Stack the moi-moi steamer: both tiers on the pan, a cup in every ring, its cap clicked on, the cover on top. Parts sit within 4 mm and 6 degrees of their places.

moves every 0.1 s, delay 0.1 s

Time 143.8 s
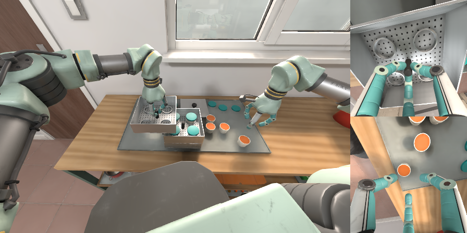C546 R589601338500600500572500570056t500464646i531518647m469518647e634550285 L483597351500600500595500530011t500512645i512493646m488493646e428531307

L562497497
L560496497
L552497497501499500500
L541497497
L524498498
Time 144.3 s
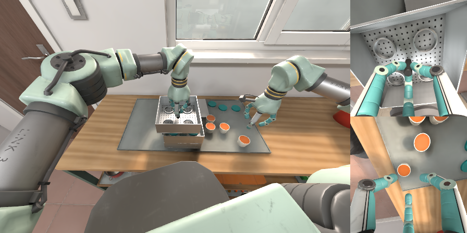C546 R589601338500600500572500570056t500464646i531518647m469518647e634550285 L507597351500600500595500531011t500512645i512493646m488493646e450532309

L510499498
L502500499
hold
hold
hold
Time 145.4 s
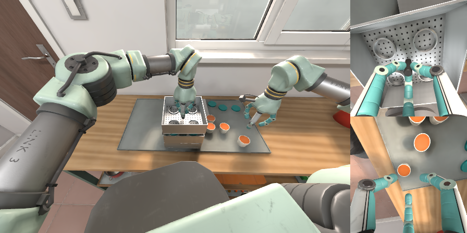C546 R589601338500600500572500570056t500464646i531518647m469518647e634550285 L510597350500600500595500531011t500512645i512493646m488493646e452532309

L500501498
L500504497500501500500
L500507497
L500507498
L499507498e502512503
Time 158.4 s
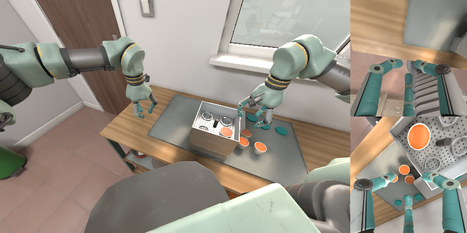C546 R583589334500600499507501600067t500458646i535521646m464521647e633549288 L465590345500600499595500530031t500523646i521488647m480488646e410526301

R551519514501524499500
R550521513501523499500
R550523513500523500500
R549524513500523500500
R549524513500523500500
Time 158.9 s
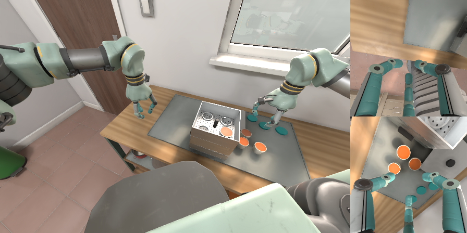C546 R605599340500600499541501591067t500458646i535521646m464521647e637551278 L465590345500600499595500530031t500523646i521488647m480488646e410526301

R548525513501523499500
R548524513501523499500
R548524513501524499500
R549524513500524499500
R549524514501523499500
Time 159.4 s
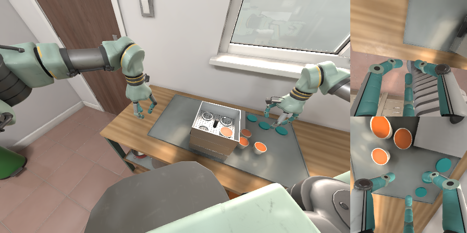C546 R626610346500600499570501572067t500458646i535521646m464521647e637551276 L465590345500600499595500530031t500523646i521488647m480488646e410526301

R548524514501523499500
R548524514501523499500
R549524513500523499500
R549524513500523499500
R544524511501521499500
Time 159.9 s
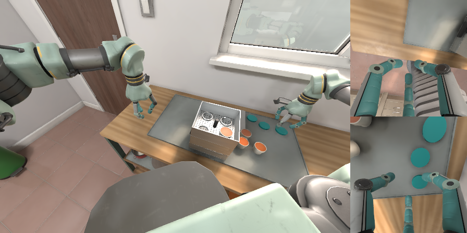C546 R648621352500600499590501544067t500458646i535521646m464521647e634553284 L465590345500600499595500530031t500523646i521488647m480488646e410526301

R534526509501518499500
R522522506501513499500
R511514503
R504506500
hold
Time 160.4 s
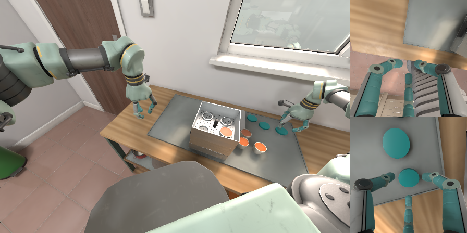C546 R657630355500600499596500527067t500458646i535521646m464521647e631556291 L465591345500600499595500530031t500523646i521488647m480488646e410526301

hold
hold
R500507497
R501516497
R501520497501500500500
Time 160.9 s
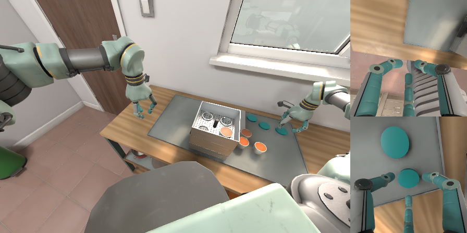C546 R658633355500600499596500527067t500458646i535521646m464521647e631557291 L465590345500600499595500530031t500523646i521488647m480488646e410526301

R501518498t500504500i497498500m503498500
R500512498i496498500m504498500
R499507498t500504500i496498500m504498500
Rt500504500i496498500m504498500
Rt500504500i496497500m504497500
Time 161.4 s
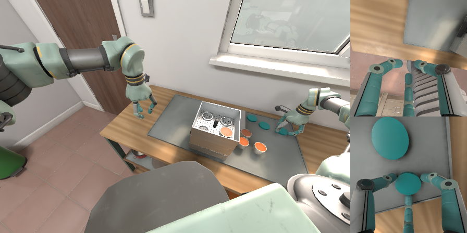C546 R658638354500600500596500527059t500463646i532519646m467519646e630559292 L465590345500600499595500530031t500523646i521488647m480488646e410526301

Rt500504500
Rt500501500i499499500m502498500
Rt500504499i495497498m506496498
hold
R497493499500499501500t500505499i494497499
R494481498500496501500
R486470495500492500500
R475465491500486500500
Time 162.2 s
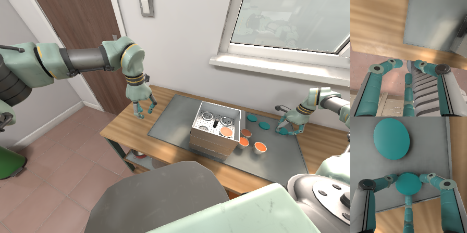C546 R657635354500600500595500530055t500465646i530518646m469518646e631557290 L465591345500600499595500530031t500523646i521488647m480488646e410526301

R464466488500482500500
R458469487500479500500
R455472486500478500500
R455473486500478500500
R455473486500478501500
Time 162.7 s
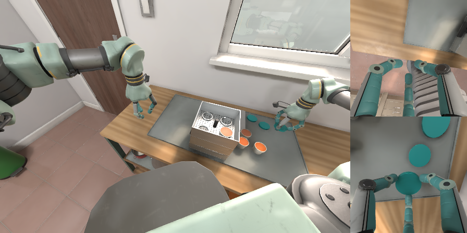C546 R642622350500600500584500555055t500465646i530518647m469518646e636552279 L465590345500600499595500530031t500523646i521488647m480488646e410526301

R455472486500479501500
R455472485500479501500
R454472486500478500500
R454473486500478500500
R454473486499478500500
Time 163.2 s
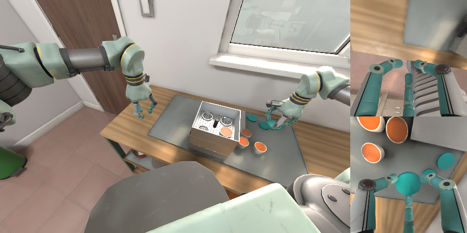C546 R622611344500600500562500579055t500465646i530518647m469518646e637550275 L465590345500600499595500530031t500523646i521488647m480488646e410526301

R454473486499479500500
R454473486499478500500
R454473485500478501500
R455473485500478501500
R455473485500479501500
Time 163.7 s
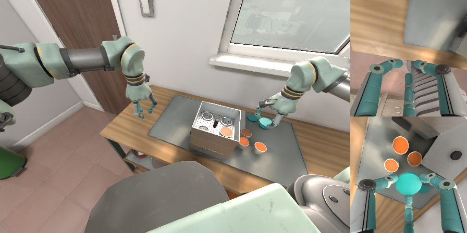C546 R603600339500600500533500594055t500465646i530518647m469518646e637550278 L465591345500600499595500530031t500523646i521488647m480488646e410526301

R454474486500479500500
R452478486499478500500
R451485485499478500500e487499529 Le502501501
R449492484499478500500
R449495484500479500500
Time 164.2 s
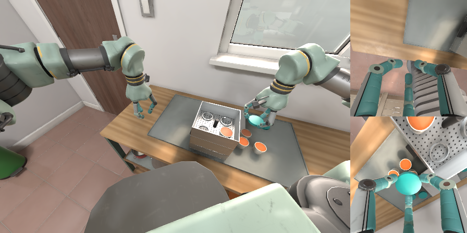C546 R583592333500600500501500600055t500465646i530518647m469518646e632550289 L465591345500600499595500530031t500523646i521488647m480488646e410526301

R448496483500479500500
R448497484500478501500
R451497485500479501500
R457497486499482501500
R468498489499487500500
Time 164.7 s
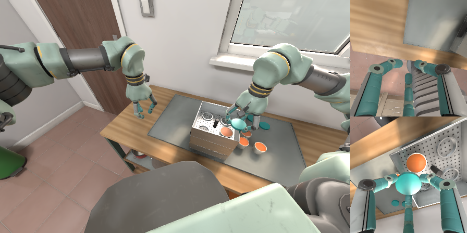C546 R561591327500600500470500595055t500465646i530518647m469518646e623549304 L466591345500600499595500530031t500523646i521488647m480488646e411526301

R481500493
R492501497500497500500
hold
hold
hold
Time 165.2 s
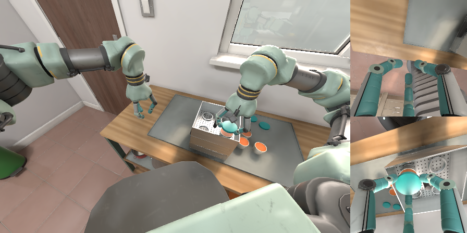C546 R555591325500600499461501592055t500465646i530518647m469518646e620549308 L466590345500600499595500530031t500523646i521488647m480488646e411526301

hold
R499508498
R499516497
R499520497
R499518498501500501500
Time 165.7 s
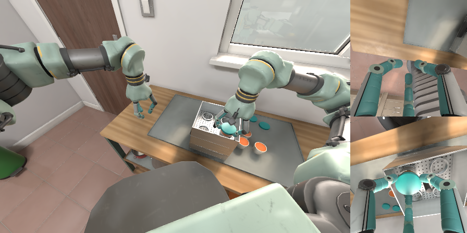C546 R555596325500600499461501592055t500465646i530518647m469518646e621551308 L466590345500600499595500530031t500523646i521488647m480488646e411526301

R499513499
R499508499t500503499i496498499m504498500
R499504499t500501500i498499500m501499500
Rt500499500i501500500m499500500
Rt500498500i502501500m498501500
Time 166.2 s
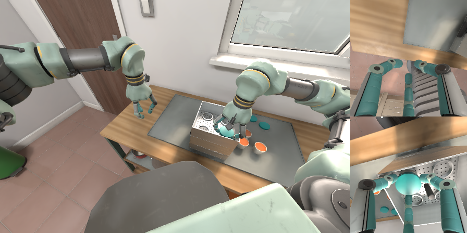C546 R555600325499600500461500592058t500463646i531518647m467519646e621553307 L466590345500600499595500530031t500523646i521488647m480488646e411526301

Rt500497500i503502500m497502500
Rt500497500i503502500
Ri503502500m499501500
hold
Rt500499500
R500496499i501500500
R500490499
R500488499t500508500i496497500m507496500
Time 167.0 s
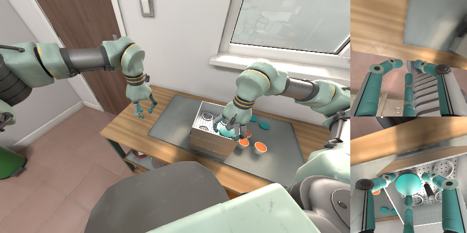C546 R555599325499600500461500592065t500460646i535520647m465520646e622553307 L466590345500600499595500530031t500523646i521488647m480488646e411526301

R500490499t500510500i492495500m509495500
Rt500502499i496498499m503498499
R499498499t500506499i490494498m508495498
R499502499t500500501i499500500m500499500
R499506499t500505499i495497499m505497499
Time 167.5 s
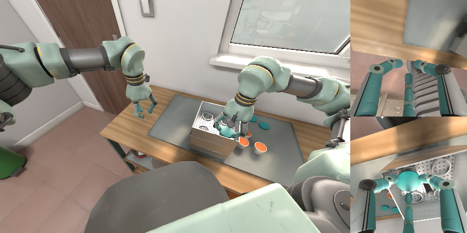C546 R555597325499600500462500592045t500469646i526515646m474515645e621552307 L466590345500600499595500530031t500523646i521488647m480488646e411526301

R499508499t500501500i500500501m500500501
R500509498t500503499i496498499m504498499
R500511498t500506499i492496498m508496498
R500512498t500507499i491495498m509495498
R500507499499500499500t500506499i493496498m508496498
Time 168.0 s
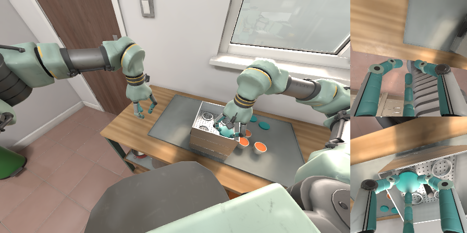C546 R555599326499600501461498592045t500470646i526515646m473515645e622553307 L466590345500600499595500530031t500523646i521488647m480488646e411526302

R500498499t500501500i498498500m503499500
R500494499t500496501i503502501m498502501
Rt500493501i505503501m496503501
Rt500492501i506504501m495503501
Rt500496500i504502500
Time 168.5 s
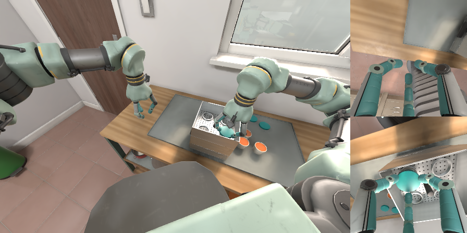C546 R555597325500600500461500592053t500465647i530517647m470517646e621552307 L466591345500600499595501530031t500523646i521488647m480488646e411526301

Rt500499500
R499498498
R499496499t500496500i504502500m496503500
R500484499
R502470499500501500500i503502500
R511462498500507500500m498501500
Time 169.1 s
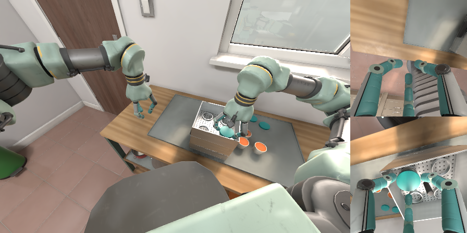C546 R555595325500600500461500592063t500460647i534520646m466520647e621550307 L466590345500600499595500530031t500523646i521488647m480488646e411526301

R523464498500513500500
R536479497500517500500
R545495497500519500500
R550509497500520500500
R551515497500521499500
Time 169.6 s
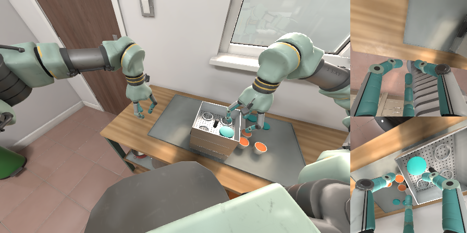C546 R568585325499600500481500598065t500460647i535520646m465520647e630548294 L466590345500600499595500530031t500523646i521488647m480488646e411526301

R551519497500521499500
R549521497500521499500
R545527497500521500500
R541533497500521500500
R535540497500521499500
